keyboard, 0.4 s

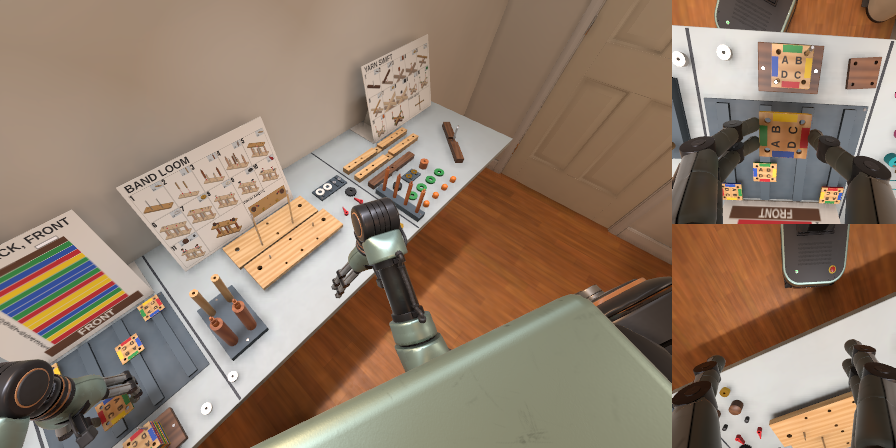R 71 652 324, 0 100 0, -92 0 -38, 126, tips 0 -75 146, 12 74 147, -12 74 147. L -435 671 57, -1 100 0, -71 0 -71, 51, tips 0 34 145, 12 -33 147, -12 -34 147. Base. Camera 787, 0 80 60, 100 0 0

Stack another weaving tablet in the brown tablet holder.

L> d39 f10 s47 x15
